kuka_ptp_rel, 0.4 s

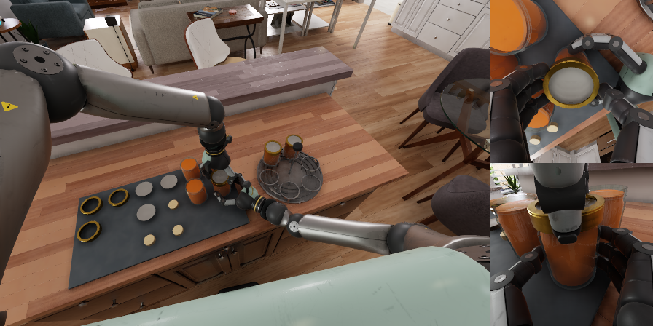R joints 18 36 -73 89 22 9 127, 533 -11 53, 69 71 -13, 71 -70 0, 63, tips 0 -41 145, 23 39 147, 0 39 146, -23 39 146. L joints 101 -1 -129 82 -52 16 -137, 538 -4 116, 0 0 -100, -66 -75 0, 69, tips 0 44 145, 23 -37 146, 0 -43 146, -23 -36 146. Torso joints 931. Base. Camera 127 -15 739, 58 -11 -80, -19 -98 0

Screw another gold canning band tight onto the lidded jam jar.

R: PTP_REL {A1 -0.01, A2 0.03, A3 -0.01, A4 0.10, A5 0.02, A6 -0.07, A7 -0.04}
R: GRIP(47.9)
L: PTP_REL {A1 -1.65, A2 0.94, A3 2.66, A4 -0.93, A5 -2.99, A6 -1.04, A7 8.34}
L: GRIP(76.6)
L: SET_thumb({thumb_x 0.0, thumb_y 4.6, thumb_z 0.0})
L: SET_index({index_x 0.0, index_y -4.8, index_z 0.0})
L: SET_middle({middle_x 0.0, middle_y -4.7, middle_z 0.0})
L: SET_ring({ring_x 0.0, ring_y -4.5, ring_z 0.0})
